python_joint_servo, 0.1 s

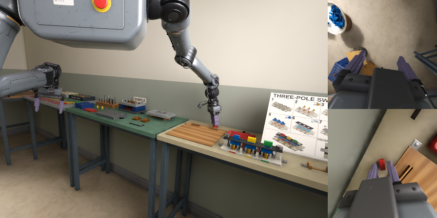R joints 68 11 109 41 53 2 -62, 511 -598 25, 2 -22 -98, -99 -12 1, 30. L joints -23 15 3 129 14 -101 12, 314 358 116, 10 20 -97, 38 -91 -15, 94. Torso joints 547. Base. Camera -573 -210 334, 98 -4 -21, -3 -100 5
right.servo_j([1.180, 0.198, 1.900, 0.713, 0.933, 0.039, -1.076])
right.gripper.move(0.030)
left.servo_j([-0.408, 0.257, 0.050, 2.250, 0.240, -1.755, 0.218])
left.gripper.move(0.094)
torso.move(0.547)
base.move(0.000, 0.000, 0.000)

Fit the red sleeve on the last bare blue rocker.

right.servo_j([1.157, 0.228, 1.917, 0.647, 0.917, 0.057, -1.053])
